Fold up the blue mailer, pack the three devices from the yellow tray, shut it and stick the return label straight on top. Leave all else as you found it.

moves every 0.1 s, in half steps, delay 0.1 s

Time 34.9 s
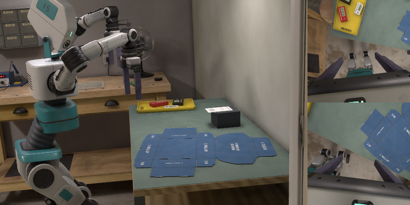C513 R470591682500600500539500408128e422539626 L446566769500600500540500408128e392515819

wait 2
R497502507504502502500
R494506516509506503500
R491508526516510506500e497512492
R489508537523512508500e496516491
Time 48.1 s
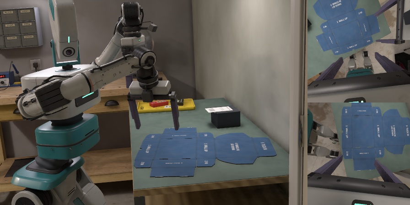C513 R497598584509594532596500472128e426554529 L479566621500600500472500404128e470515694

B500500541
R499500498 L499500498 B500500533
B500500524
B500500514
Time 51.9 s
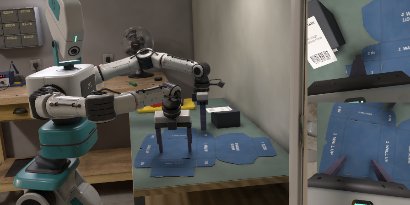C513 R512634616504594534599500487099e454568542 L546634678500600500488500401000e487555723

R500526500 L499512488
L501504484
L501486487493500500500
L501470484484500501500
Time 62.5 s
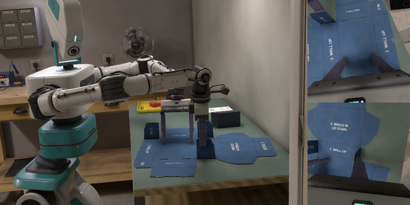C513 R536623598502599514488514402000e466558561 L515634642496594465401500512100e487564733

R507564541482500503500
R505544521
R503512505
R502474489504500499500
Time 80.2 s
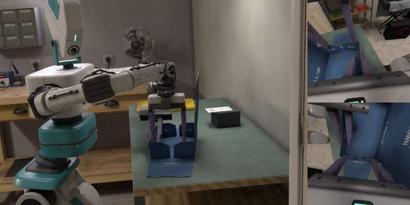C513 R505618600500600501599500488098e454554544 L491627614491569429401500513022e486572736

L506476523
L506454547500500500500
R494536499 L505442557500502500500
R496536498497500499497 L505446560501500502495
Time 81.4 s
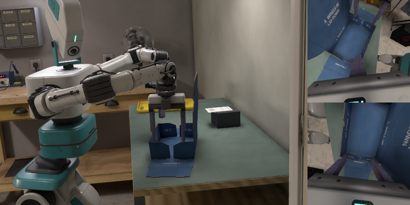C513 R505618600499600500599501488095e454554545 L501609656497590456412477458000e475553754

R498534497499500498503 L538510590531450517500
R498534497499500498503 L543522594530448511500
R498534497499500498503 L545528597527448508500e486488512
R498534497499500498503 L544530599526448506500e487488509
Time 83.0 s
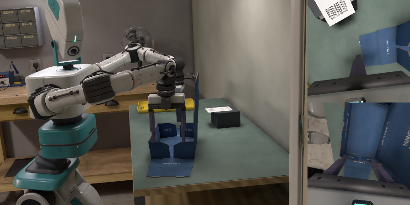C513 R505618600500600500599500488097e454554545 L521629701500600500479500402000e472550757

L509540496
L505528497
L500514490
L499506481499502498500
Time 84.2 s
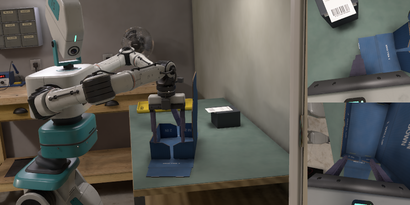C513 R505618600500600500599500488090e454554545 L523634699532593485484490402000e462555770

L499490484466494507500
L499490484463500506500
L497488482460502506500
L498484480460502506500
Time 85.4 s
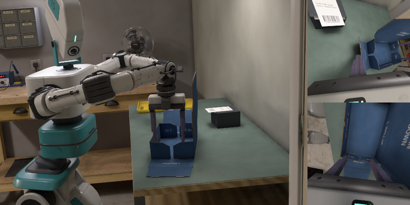C513 R505618600500600500599500488090e454554545 L520616685527581447487449415000e453561778

L491464445508502502500e537460462
L491474438509502503538e541462457
L490486436509502503500e542462449
L492496435508502502512
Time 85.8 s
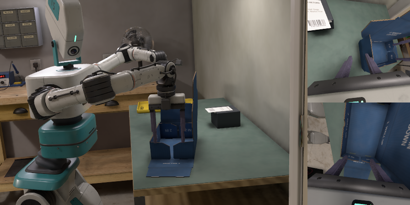C513 R505618600500600500599500488090e454554545 L518609672525585453486455412052e461552770

L491516441508502502500
L491532445508502504500
L491542448505504507500
L490546451503504505495
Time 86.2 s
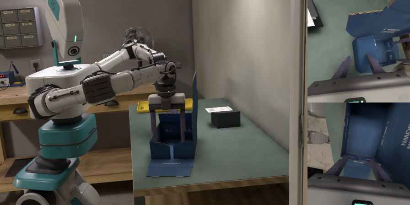C513 R505618600500600500599500488090e454554545 L515613660523588459487461409064e470546758

L494548467507500495500e521492464
L499548484510496486489
L499538496515494483500
L498530501520496484495
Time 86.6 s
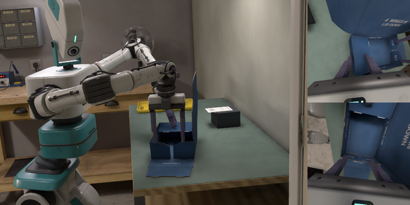C513 R505618600500600500599500488090e454555545 L514622654529589464485467407053e475544749

L499528503526498485500
L501530502524498486494
L502532503524498486496
L501534502523498484496
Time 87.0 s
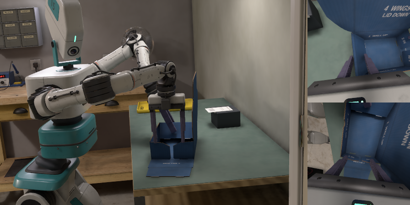C513 R505618600500600500599500488090e454555545 L513626655542589481485486402044e477539738

L502534506523496484500e514488432
L503530508521496485495e512492436
L505518507513498491500e507498464
L503508505503500498482e500500490
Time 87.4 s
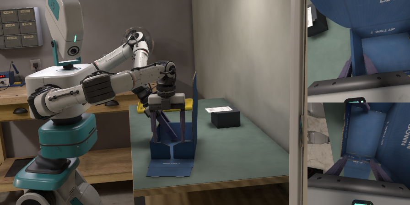C513 R505618600500600500599500488090e454554545 L514632656553585496486504401039e480536724

L503506508
L502508510503500501490
L502508510504498502490
L502508513502498503490
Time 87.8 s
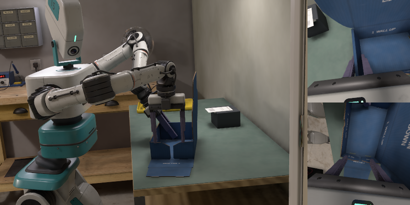C513 R505618600500600500599500488090e454554545 L514632658554584493485501401021e479536726

L502508510502498503490
L501508509504498502492
L501508504506500501494
L499508503506500501495
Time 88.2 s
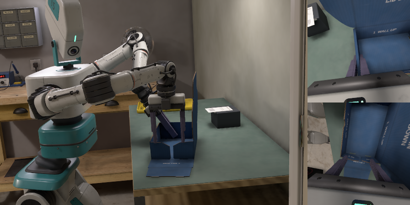C513 R505618600500600500599500488090e454554545 L514632659553584492485500401009e479537729

L500508500504498502500
hold
hold
R502486496
R506448501500504500478
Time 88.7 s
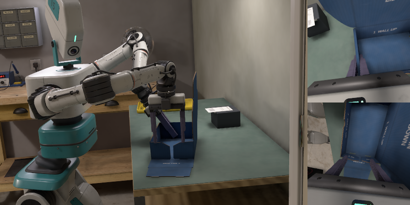C513 R505618600500600500599500488090e454554545 L514632659554584492485501401009e479537729

R514444527503526501500e508468526
R516472555508550504460e520476540
R517490566509560506460
R517490566509562506460
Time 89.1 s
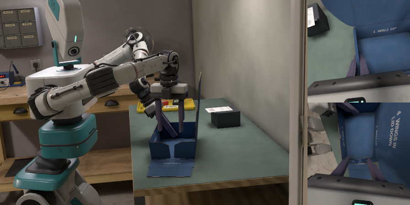C513 R508609607497600504593504463058e457550550 L514632659554584493485501401009e479537728

R518490568509562506472
R518492568510562508460
R518494568510562508468e516492537
R517494571509562506484e515490539
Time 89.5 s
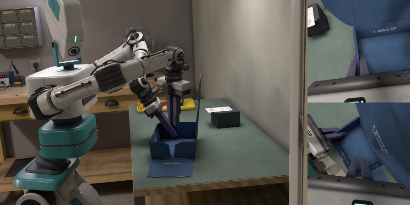C513 R512607622496599513565512425005e462549559 L514632659554584493485501401009e479537728

R521498580509562506500e516492547
R524504588509562506500e517492556
R526508594509562506500
R526512594509560506500
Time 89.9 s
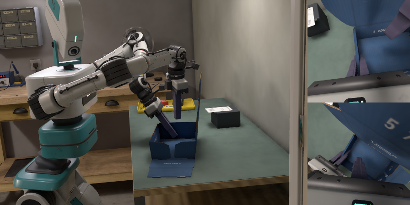C513 R517607640499598520522520405000e466546571 L514632659553584493485501401009e479536728

R524530583509552506500
R518546565508542504500
R511534536506524501500
R505512511502508499500
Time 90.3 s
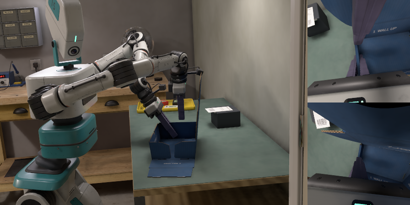C513 R521614657503597525486525404000e470549583 L514632659553584493485501401009e479536728

hold
hold
hold
hold
hold
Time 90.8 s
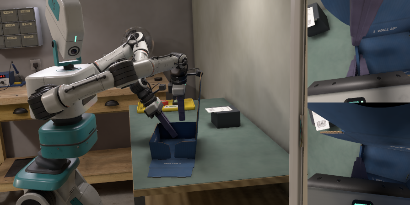C513 R522614658504597525485526405000e470550584 L514632659553584493485501401009e479536728

R502502499
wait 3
R502514499
R502526499e502506499
R500528500e502504499
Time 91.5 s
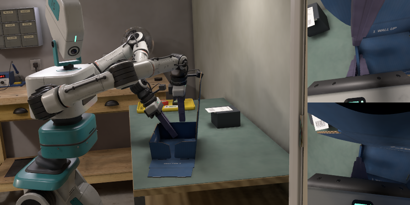C513 R522616657504597525485526404000e470551583 L514632659553584493485501401009e479537728

R500526500
R500534500
R500542500
hold
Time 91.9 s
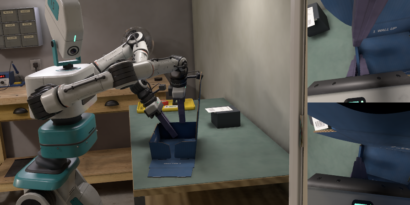C513 R522616657505596527485527405000e470551582 L514632659553584493485501401009e479537728

hold
L502506506501500502510
L503506508501500502506
R500542500
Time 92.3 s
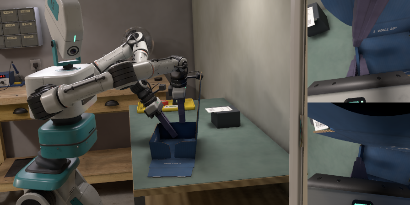C513 R522616657505596528485528405000e470551582 L514632659553584493485501401009e479537728

hold
L503506508
hold
hold
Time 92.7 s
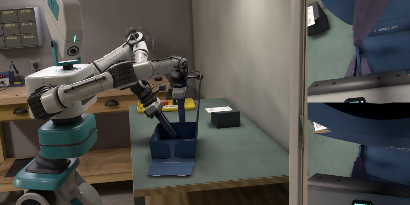C513 R522616657505596527485528405000e470551582 L514633660553584493485501401015e479537729

hold
hold
hold
hold
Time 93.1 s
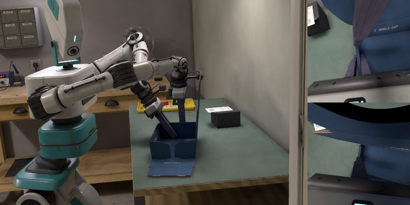C513 R522617657505596527485528405000e470551582 L514633660553585493485501401015e479537729

hold
hold
hold
hold
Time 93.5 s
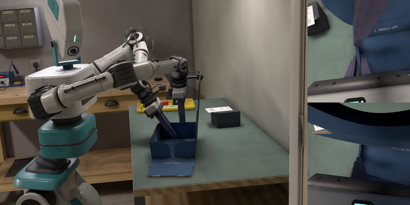C513 R522617657505596527485528405000e470551582 L514633660553585493485501401015e479537729

R500518500
R500498500 L504502502500500500485
R500494500 L503500501
L499500496
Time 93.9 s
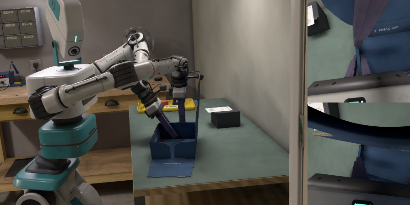C513 R522616657504597526485526405000e470551583 L514633660553585493485501401015e479537729

hold
hold
hold
hold
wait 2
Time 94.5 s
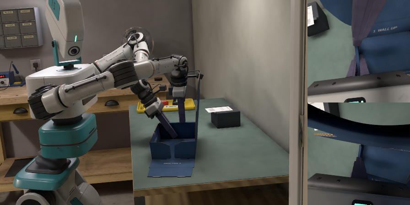C513 R522616657504597525485526404000e470550583 L514633659553585493485501401009e479537728

hold
hold
L499502498
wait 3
R500512500
R500524500
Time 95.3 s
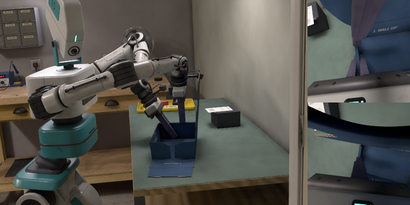C513 R522616657504597525485526404000e470550583 L514633659553585493485501401009e479537728

R500530500
R500540500
R500542500
hold
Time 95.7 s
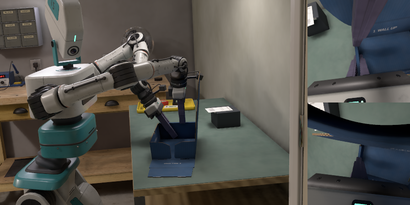C513 R522617657505596527485527405000e471552582 L514633659553584493485501401009e479537728

hold
hold
hold
L502502506501500502510
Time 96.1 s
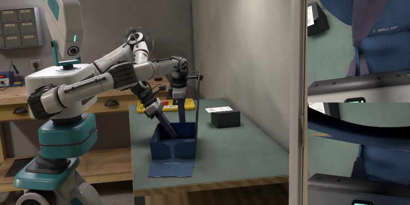C513 R522617657505596527485528405000e471552582 L514633659553584493485501401009e479537728

L502502510501500502506
R499542498
hold
hold
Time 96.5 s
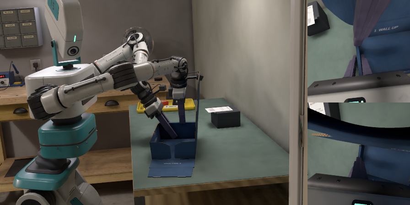C513 R522617658505596527485528405000e471552582 L514633660553585493485501401019e479537729

L504502502
hold
hold
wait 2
R501498497e497488509
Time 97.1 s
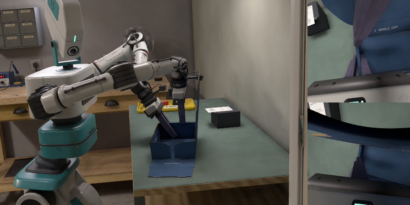C513 R522617658505596528485528405000e471552582 L514633660553585493485501401016e479537729

R498460490492500503500e491470511 L505502504503500501484
R486446456486500500500e485460489 L502500499
R471460413477500502500e481458465 L498498490500500500500
R468474393473500504500e478462457 L499500491
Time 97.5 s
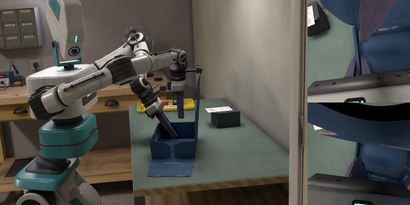C513 R520609651503598519485520403000e469547582 L514633660553585493485502401010e479537729

R469480392473500504500e475466457 L501502497
R471486391478500503500e472476446
R471492388485500503500e471486433
R476500388492500503500e467496421
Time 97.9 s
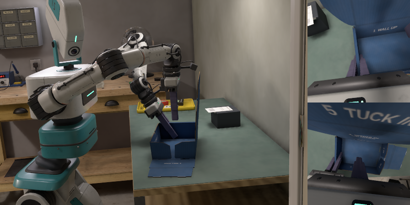C513 R512605627501600502484503401000e463540571 L514633659552585493485501401009e479537728

R480506387e462506417
R480510387e458512418
R480510387e453514421
R480508390e450516428
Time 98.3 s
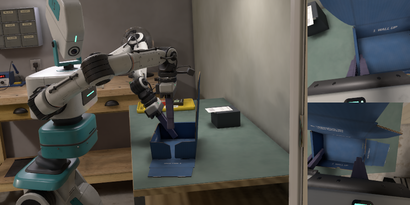C513 R507607601500600501484501401000e453540552 L514633659552585493485501401009e479537728

R480510390e449520433
R484518389498498501500e449524440 L500504500
R485526391498496501500e451528446
R489538396498492501500e455532453
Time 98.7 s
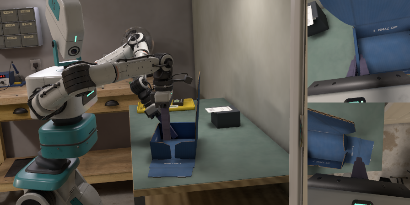C513 R503610577500600501486501401000e441545537 L514633659552585493485501401009e479537728

R492554404498490501500e463536460 L500504500
R494576429e475538471
R498586458500496500500e487536482
R499558481
